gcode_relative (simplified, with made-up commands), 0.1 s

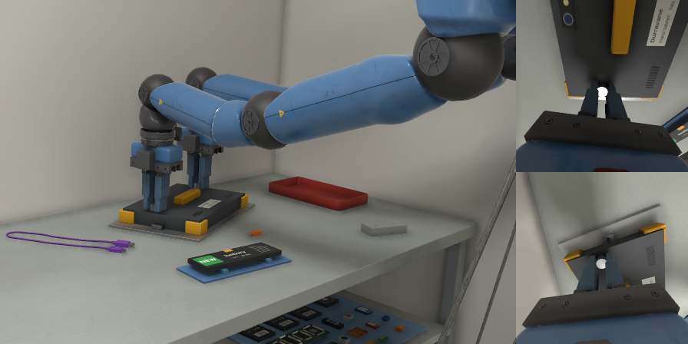R 740 -201 909, 0 0 -100, -100 0 0, 18. L 706 9 909, 0 0 -100, -100 0 0, 18. Base. Camera -172 1201 1317, 47 -86 -22, -87 -49 6

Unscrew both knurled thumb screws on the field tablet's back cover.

T1 G91 G1 X-0.4 Y-0.2 Z0.0 A0.0 B0.0 C11.6 S27.8
T2 G91 G1 X0.0 Y0.0 Z0.0 A0.0 B0.0 C11.7 S32.8
